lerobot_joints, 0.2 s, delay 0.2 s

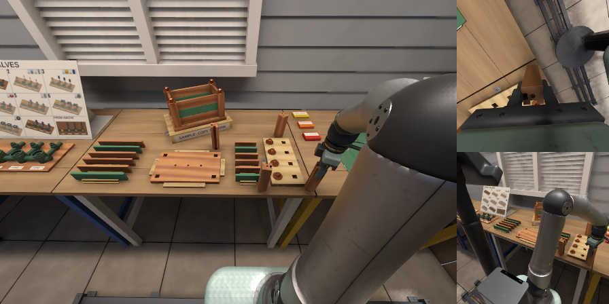R joints 19 10 -9 115 2 55 -94, 416 -186 948, 0 0 -100, -91 42 0, 35. Torso joints 432. Base. Camera 14 151 1446, 71 1 -71, 1 -100 0
{"j1.pos": 18.6, "j2.pos": 10.4, "j3.pos": -8.6, "j4.pos": 115.1, "j5.pos": 2.0, "j6.pos": 54.7, "j7.pos": -93.7, "grip.pos": 32, "t1.pos": 431.5, "forward.pos": 0.0, "left.pos": 0.0, "turn_left.pos": 0.0}

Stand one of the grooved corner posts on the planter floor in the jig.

{"j1.pos": 18.5, "j2.pos": 9.8, "j3.pos": -8.6, "j4.pos": 114.7, "j5.pos": 1.9, "j6.pos": 55.6, "j7.pos": -93.5, "grip.pos": 23, "t1.pos": 431.6, "forward.pos": 0.0, "left.pos": 0.0, "turn_left.pos": 0.0}
